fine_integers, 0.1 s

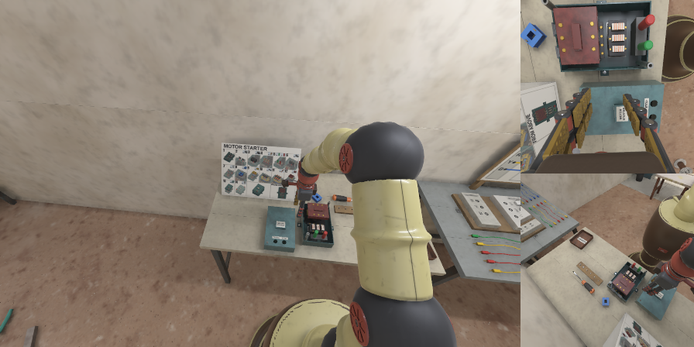R 550 -24 166, 0 0 -100, -99 17 0, 52. Base. Camera 54 187 972, 67 -4 -75, -6 -100 0
55003,-2358,16648,-20226,24020,63,5154,0,0,0

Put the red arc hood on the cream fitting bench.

57063,-8973,16442,-20266,24076,-3,5156,-2,1,1
